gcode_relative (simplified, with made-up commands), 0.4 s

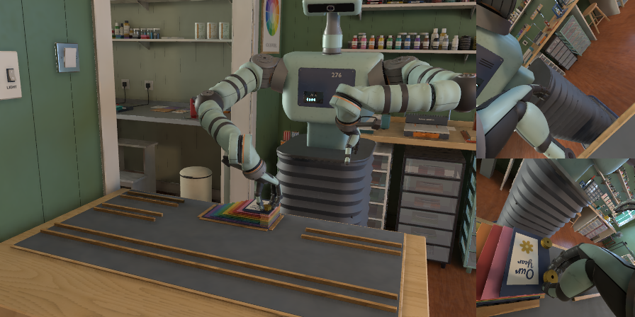R 453 -70 850, 0 -1 -100, -79 61 0, 18, tips 12 24 104, 20 55 105, 5 55 105. L 329 131 980, -2 -4 -100, 100 1 -2, 81, tips 13 25 94, 18 -104 95, 3 -104 96. Base. Camera 1516 287 1267, -89 -38 -24, -39 92 2

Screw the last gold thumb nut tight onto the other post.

T1 G91 G1 X0.1 Y-0.3 Z-0.7 A0.1 B0.1 C8.0 S20.2
T1 M100 (thumb) -0.1 -9.5 1.9
T1 M100 (index) 0.6 4.1 0.8
T1 M100 (middle) 0.1 6.7 1.9
